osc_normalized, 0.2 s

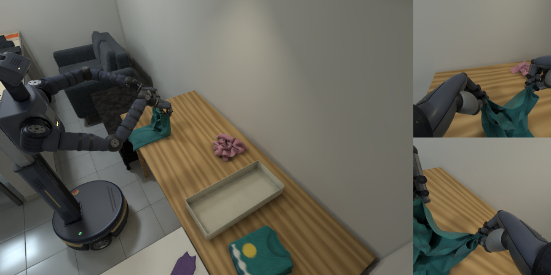R 728 -72 987, 11 1 -99, 99 8 11, 0, tips 15 40 124, 22 52 126, 2 47 125, -12 47 122, -27 49 110. L 713 90 986, 14 -63 -76, -99 -9 -11, 0, tips 12 -44 123, 22 -50 126, 3 -51 128, -12 -47 122, -28 -86 110. Base. Camera 422 -1228 1896, 33 64 -69, 89 -46 0

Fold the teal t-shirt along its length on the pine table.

[-0.054, 0.003, 0.000, 0.000, 0.000, 0.000, 1.00, 0.000, 0.000, 0.000, 0.000, 0.000, 0.000, 0.000, 0.000, 0.000, 0.000, 0.000, 0.000, 0.000, 0.000, 0.000, -0.057, 0.000, -0.001, 0.000, 0.000, 0.000, 1.00, 0.000, 0.000, 0.000, 0.000, 0.000, 0.000, 0.000, 0.000, 0.000, 0.000, 0.000, 0.000, 0.000, 0.000, 0.000, 0.051, 0.000, 0.000]
